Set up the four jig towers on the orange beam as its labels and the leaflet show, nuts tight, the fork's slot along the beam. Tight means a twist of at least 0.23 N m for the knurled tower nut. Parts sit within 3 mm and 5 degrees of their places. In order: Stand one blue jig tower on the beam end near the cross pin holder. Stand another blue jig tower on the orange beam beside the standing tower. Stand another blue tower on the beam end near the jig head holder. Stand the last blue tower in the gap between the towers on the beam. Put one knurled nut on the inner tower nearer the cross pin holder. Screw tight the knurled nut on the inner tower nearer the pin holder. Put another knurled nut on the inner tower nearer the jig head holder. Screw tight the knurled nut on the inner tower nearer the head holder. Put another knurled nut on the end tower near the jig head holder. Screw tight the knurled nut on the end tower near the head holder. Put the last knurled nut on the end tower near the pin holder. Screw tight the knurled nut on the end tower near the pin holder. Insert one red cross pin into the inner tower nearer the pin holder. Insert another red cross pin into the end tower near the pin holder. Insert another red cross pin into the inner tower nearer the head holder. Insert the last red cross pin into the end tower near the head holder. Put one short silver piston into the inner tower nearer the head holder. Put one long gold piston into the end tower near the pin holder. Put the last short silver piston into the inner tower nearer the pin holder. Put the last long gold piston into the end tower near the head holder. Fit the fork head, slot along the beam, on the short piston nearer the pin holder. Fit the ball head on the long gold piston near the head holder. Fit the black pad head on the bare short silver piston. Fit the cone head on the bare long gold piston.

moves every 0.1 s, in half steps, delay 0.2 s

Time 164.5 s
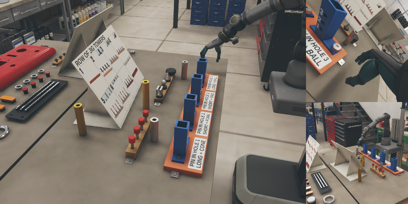C533 R572642572500600500401500513055t513506604i517572606m503573605e653555532

hold
hold
hold
B500496504
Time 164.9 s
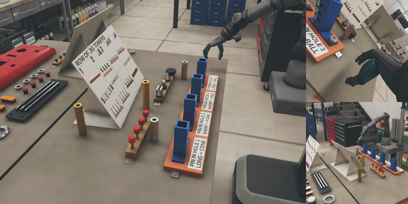C533 R574642575500600500401500512055t513506604i517572606m503573605e653555533

B500488511
B501478519
B501470527
B502462535
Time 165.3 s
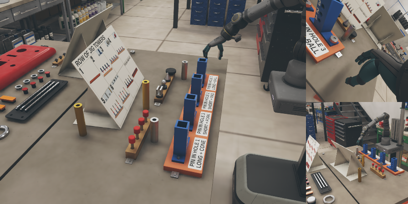C533 R574642576500600500400500509055t513506604i517572606m503573605e654555536

B502454542
B503447548
B503441553
R499500503 B504437558
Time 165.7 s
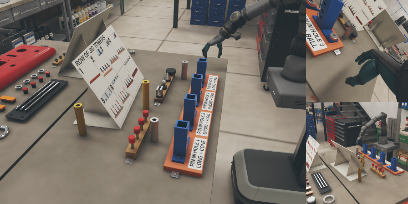C533 R574642580500600500400500498055t513506604i517572606m503573605e658555550

B504433562
B505429565
B505427566
B505426567
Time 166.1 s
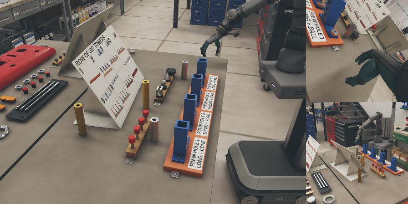C533 R572642587500600500402500480055t513506604i517572606m503573605e660555572

B505427566
B505429565
B505432563
B504435559
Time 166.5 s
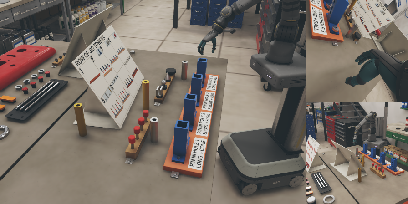C533 R569642595500600500408500462055t513506604i517572606m503573605e658555597

B504440555
B503446549
B503453543
B502460537
